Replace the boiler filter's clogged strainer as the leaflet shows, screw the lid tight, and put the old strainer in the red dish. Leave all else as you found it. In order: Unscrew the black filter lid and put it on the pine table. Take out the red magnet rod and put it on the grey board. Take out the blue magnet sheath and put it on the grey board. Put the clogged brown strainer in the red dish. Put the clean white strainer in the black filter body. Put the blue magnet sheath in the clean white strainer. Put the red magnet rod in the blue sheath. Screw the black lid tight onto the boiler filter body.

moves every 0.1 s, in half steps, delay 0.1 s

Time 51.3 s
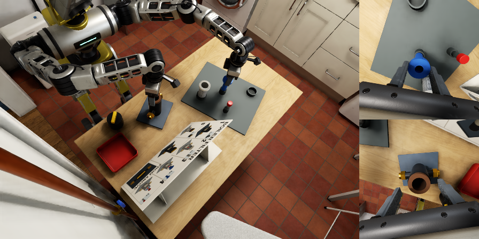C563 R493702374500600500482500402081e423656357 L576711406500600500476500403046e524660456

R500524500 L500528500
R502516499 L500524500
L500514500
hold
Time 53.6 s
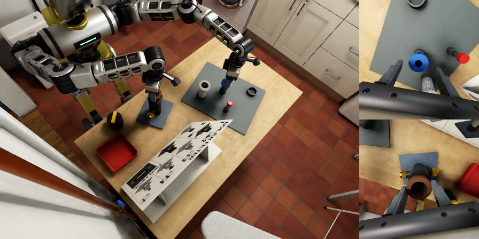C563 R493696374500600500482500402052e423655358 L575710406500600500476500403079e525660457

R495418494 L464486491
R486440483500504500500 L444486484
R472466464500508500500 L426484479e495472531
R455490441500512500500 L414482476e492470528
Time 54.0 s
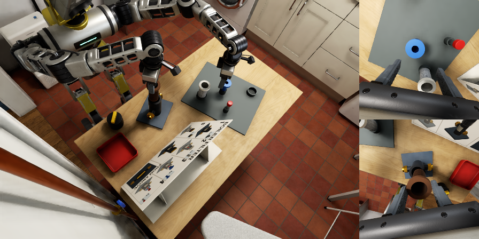C563 R491680372500600500480500402052e423648363 L566706403500600500476500403079e524657461

R443508427500514500500 L418488478
R437520420500516500500 L436496484
R437530420500516500500e429510435 L460506490
R438538421501516502500 L480516496
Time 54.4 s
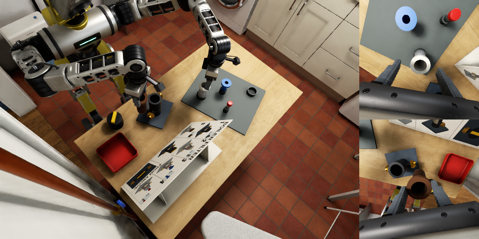C563 R479682356501600500470500405052e412648351 L551705399500600500476500403079e523652465

R439542423501516502500 L493518498
R439544423498516501500
R438544421498514501500
R439544423500514500500
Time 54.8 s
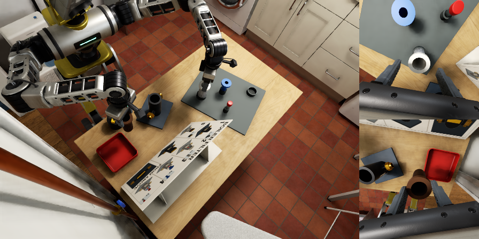C563 R466691339500600500459500409052e397652339 L549707399500600500476500403079e523653466

R445542429500514500500
R455540441500512500500
R468536459500508500500
R483532480e484508493
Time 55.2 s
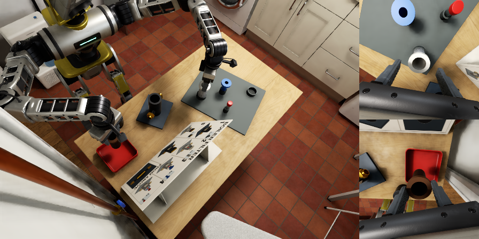C563 R455700325500600500450500413052e385658332 L549707399500600500476500403079e523653466

R495522494
hold
hold
R500500500
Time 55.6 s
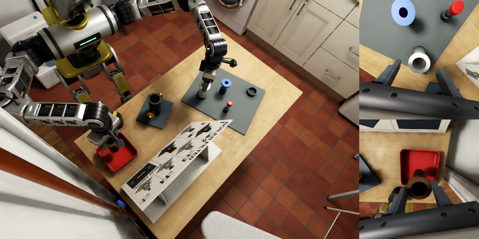C563 R453704323500600500450500414052e382660331 L549707399500600500476500403079e523653466

hold
R500506500 L500504500
R500516500 L500510500
R500532500 L500518500
R500544500 L500526500
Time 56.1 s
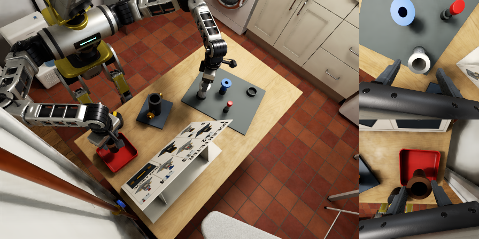C563 R453707323500600500450500414052e382660331 L549709399500600500476500403079e523653466

R500544500 L500528500
R500530500 L500520500
R500516500 L500510500
hold
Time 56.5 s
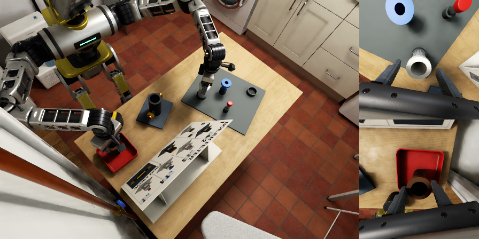C563 R453715323500600500450500414052e382664330 L549713399500600500476500403079e524655466

L500502500
R500500500500500500522 L500502500500500500460
L500500500500500500460
L500500500500500500460
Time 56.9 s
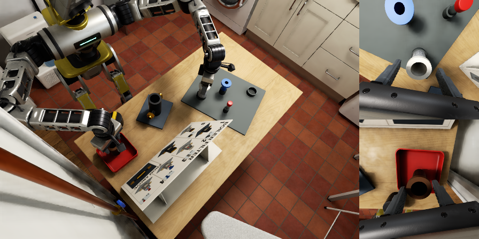C563 R453715323500600500450500414072e382664330 L549714399500600500476500403064e524656466

L500500500500500500485
R500498500 L500498500
R500486500 L500486500
R500474503 L500470500
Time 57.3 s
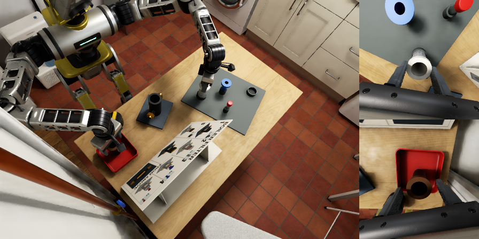C563 R453715323500600500450500414074e382664330 L549714399500600500476500403051e524656466

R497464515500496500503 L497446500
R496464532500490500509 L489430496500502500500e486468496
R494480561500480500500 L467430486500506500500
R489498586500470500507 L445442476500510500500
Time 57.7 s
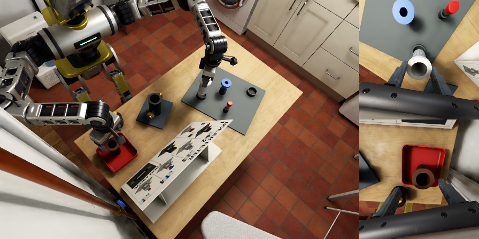C563 R453707328501600500454500411083e381661330 L547701398500600500475500403051e523652466

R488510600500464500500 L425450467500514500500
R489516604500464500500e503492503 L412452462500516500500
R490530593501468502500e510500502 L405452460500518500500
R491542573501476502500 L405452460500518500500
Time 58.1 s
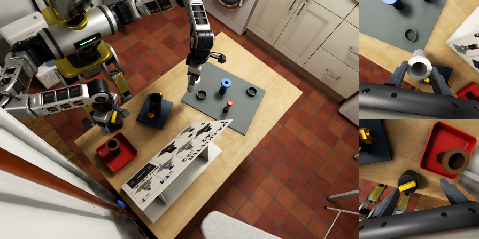C563 R451709347501600499475500403090e380660331 L533692392500600500466500406051e519645462

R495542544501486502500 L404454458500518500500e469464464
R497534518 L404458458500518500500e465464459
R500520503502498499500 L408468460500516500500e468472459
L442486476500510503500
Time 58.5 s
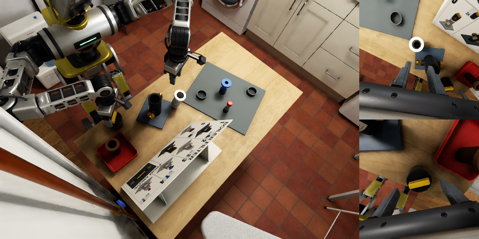C563 R449718358500600500487500401090e383663330 L510681382501600500453500412036e513638454

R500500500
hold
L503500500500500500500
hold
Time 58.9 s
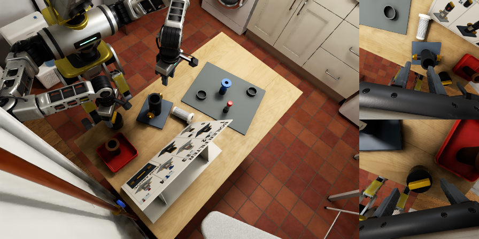C563 R449718358500600500488500401090e382663330 L505680380500600500450500413036e510636451

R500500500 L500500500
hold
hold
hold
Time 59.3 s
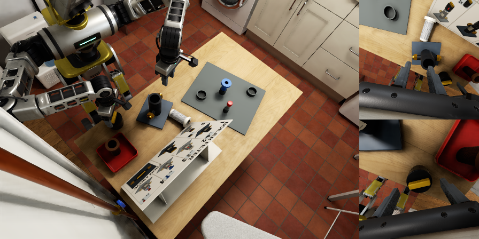C563 R449718358500600500488500401090e382663330 L505680380500600500450500413036e510636451

L505510496
L512522490500502500508
L524544479501502502500
L533562471501504502514
L540578466501506502500
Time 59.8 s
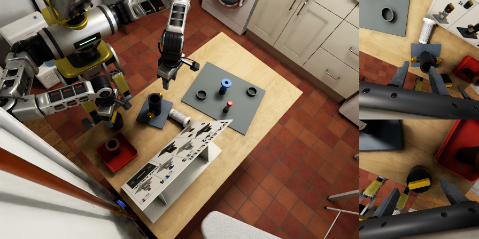C563 R449718358500600500488500401090e382663330 L508685377500600500449500414044e511639448

L544584462500506503507
L547588460500504503500e507546459
L546586461501504502505e501546455
L537582466501506502500e500546460
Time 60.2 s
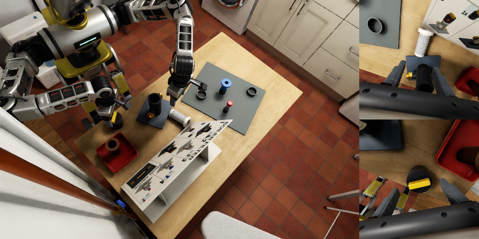C563 R449718358500600500488500401090e382663330 L517702370497600501446500416059e514648441

L528574474
L517556486
L506536495
L502516499
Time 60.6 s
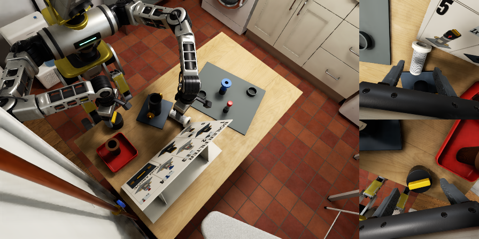C563 R449718357500600500488500401090e382663330 L524718364496600502444500417064e514657434

L501504502500500500500
hold
hold
L500508500
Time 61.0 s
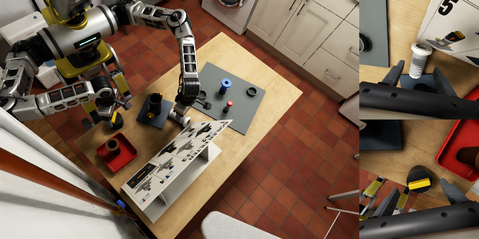C563 R449718358500600500488500401090e382663330 L524720364497600502444500417064e515658434

L498520501
L498534501
L498540501
L498542501
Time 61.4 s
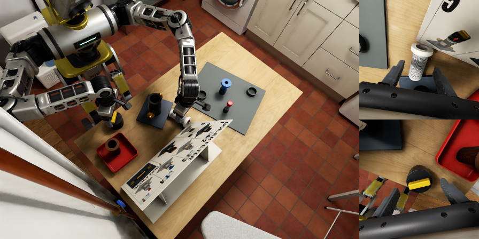C563 R449718358500600500488500401090e382663330 L524724364497600502444500417064e515660434

L498540501
L500532500
L499524498
hold
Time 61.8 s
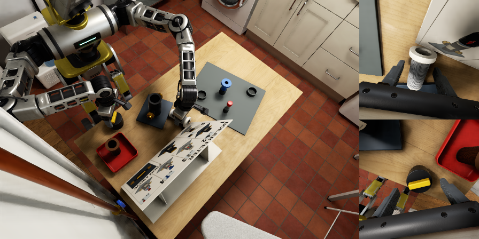C563 R449718358500600500488500401090e382663330 L523732364497600502444500417064e516664433

hold
L500500500
L500500500500500500460
hold
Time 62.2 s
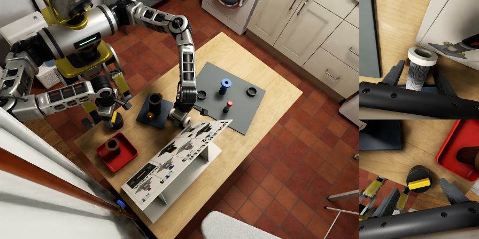C563 R449718358500600500488500401090e382663330 L523734364497600502444500417064e516665433

hold
hold
L501492502
L503480503
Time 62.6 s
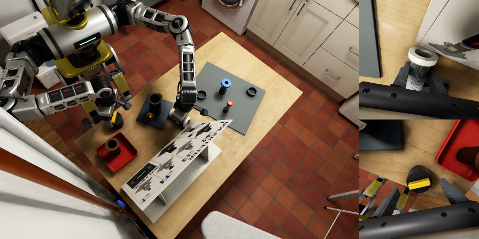C563 R449718358500600500488500401090e382663330 L523734364497600502444500417038e516665433

L505472515
L509470532
L514476554e520474554
L517488572e526476570
